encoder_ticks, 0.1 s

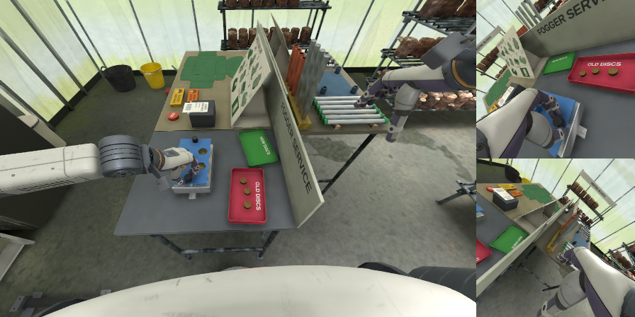R joints 98 89 -63 133 -92 89 -137, 398 -345 311, 0 0 -100, 100 0 0, 96, tips 15 -12 123, 21 106 124, 4 106 125, -13 107 122, -28 104 102. L joints 85 59 -99 134 55 -53 42, 427 123 93, 0 0 -100, -73 68 0, 24, tips 14 -26 124, 24 -64 125, 6 -65 125, -10 -43 56, -22 -42 51. Torso joints 632. Base. Head -6 52. Camera 125 -8 556, 61 -6 -79, -10 -99 0
3163,3062,1328,3556,1003,3056,493,96,15,-12,123,21,106,124,4,106,125,-13,107,122,-28,104,102,3017,2719,927,3567,2677,1447,2525,24,14,-26,124,24,-64,125,6,-65,125,-10,-43,56,-22,-42,51,632,0,0,2048,1981,2641

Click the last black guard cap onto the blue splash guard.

3163,3062,1328,3556,1003,3056,493,96,15,-12,123,21,106,124,4,106,125,-13,107,122,-28,104,102,3030,2717,936,3569,2698,1438,2521,36,15,-22,124,24,-71,125,6,-72,125,-10,-42,61,-22,-41,55,632,0,0,2048,1982,2641
